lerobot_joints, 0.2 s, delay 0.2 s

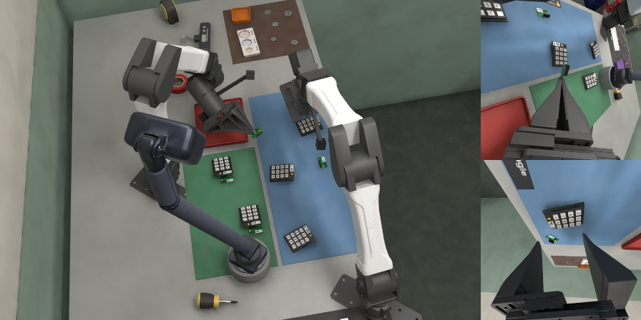R joints 48 38 70 42 97 -6, 426 69 60, 42 29 -86, -75 64 -15, 66. L joints -8 9 128 71 40 96, 286 171 90, -19 -80 -57, -83 -18 52, 1. Camera -444 -389 1316, 43 36 -83, 54 -84 -8
{"right_j1.pos": 47.9, "right_j2.pos": 38.2, "right_j3.pos": 69.8, "right_j4.pos": 41.8, "right_j5.pos": 96.6, "right_j6.pos": -5.6, "right_grip.pos": 88, "left_j1.pos": -7.7, "left_j2.pos": 8.8, "left_j3.pos": 128.0, "left_j4.pos": 70.5, "left_j5.pos": 40.3, "left_j6.pos": 95.7, "left_grip.pos": 1}

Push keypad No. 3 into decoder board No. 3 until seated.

{"right_j1.pos": 47.8, "right_j2.pos": 38.4, "right_j3.pos": 71.7, "right_j4.pos": 39.5, "right_j5.pos": 96.0, "right_j6.pos": -5.7, "right_grip.pos": 88, "left_j1.pos": -7.7, "left_j2.pos": 8.8, "left_j3.pos": 128.0, "left_j4.pos": 70.5, "left_j5.pos": 40.3, "left_j6.pos": 95.7, "left_grip.pos": 0}
